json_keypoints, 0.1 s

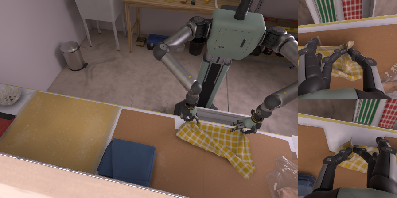R 545 -186 910, 4 2 -100, -25 97 1, 0, tips 0 3 142, 23 77 145, 0 20 145, -23 78 145. L 546 188 910, 4 -4 -100, 16 99 -3, 0, tips 0 10 144, 23 -78 145, 0 -7 147, -23 -78 145. Base. Camera 1230 -285 1979, -59 -14 -79, -23 97 1
{"right": {"points": [540.7, -188.6, 1030.1, 547.6, -196.2, 910.1, 542.6, -176.8, 910.3], "thumb": [0.0, 3.4, 141.6], "index": [23.0, 77.5, 145.2], "middle": [0.0, 20.0, 144.7], "ring": [-23.0, 77.8, 144.9]}, "left": {"points": [542.2, 192.4, 1029.5, 548.0, 197.5, 909.3, 544.8, 177.7, 910.0], "thumb": [0.0, 9.5, 144.4], "index": [23.0, -78.3, 144.9], "middle": [0.0, -7.2, 147.1], "ring": [-23.0, -78.0, 144.7]}, "base": [0.0, 0.0, 0.000]}

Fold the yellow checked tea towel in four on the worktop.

{"right": {"points": [538.9, -192.2, 1048.0, 549.1, -195.7, 928.0, 543.9, -176.4, 928.7], "thumb": [0.0, 19.5, 131.3], "index": [23.0, 78.0, 144.6], "middle": [0.0, -10.2, 130.9], "ring": [-23.0, 78.0, 144.7]}, "left": {"points": [539.8, 195.7, 1053.3, 549.7, 198.4, 933.3, 546.2, 178.7, 934.2], "thumb": [0.0, -13.5, 131.4], "index": [23.0, -78.5, 145.0], "middle": [0.0, 29.6, 122.5], "ring": [-23.0, -77.8, 144.7]}}
